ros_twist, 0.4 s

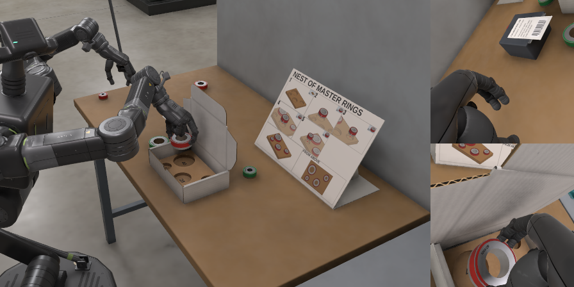R 529 93 111, 1 -1 -100, 93 -36 1, 59, tips 15 9 125, 25 83 125, 6 84 125, -10 43 56, -22 42 51. L 281 420 157, 0 0 -100, -100 0 0, 43, tips 15 -17 124, 24 -76 126, 6 -76 126, -10 -41 66, -21 -39 59. Base. Camera 644 -1315 981, 0 84 -54, 100 0 0

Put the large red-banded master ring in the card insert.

right_twist: {linear: {x: 0.011, y: 0.001, z: -0.074}, angular: {x: -0.03, y: 0.00, z: 0.02}}
right_gripper: {position: 0.045}
right_thumb: {thumb_x: -0.004, thumb_y: -0.022, thumb_z: 0.009}
right_index: {index_x: 0.000, index_y: 0.011, index_z: 0.003}
right_middle: {middle_x: 0.001, middle_y: 0.012, middle_z: 0.004}
right_ring: {ring_x: 0.000, ring_y: 0.000, ring_z: 0.000}
right_little: {little_x: 0.000, little_y: 0.000, little_z: 0.000}
left_twist: {linear: {x: -0.001, y: 0.000, z: 0.000}, angular: {x: 0.00, y: 0.00, z: 0.00}}
left_gripper: {position: 0.044}
left_thumb: {thumb_x: 0.000, thumb_y: 0.000, thumb_z: 0.000}
left_index: {index_x: 0.000, index_y: 0.000, index_z: 0.000}
left_middle: {middle_x: 0.000, middle_y: 0.000, middle_z: 0.000}
left_ring: {ring_x: 0.000, ring_y: 0.000, ring_z: 0.000}
left_little: {little_x: 0.000, little_y: 0.000, little_z: 0.000}
cmd_vel: {linear: {x: 0.000, y: 0.000}, angular: {z: 0.000}}
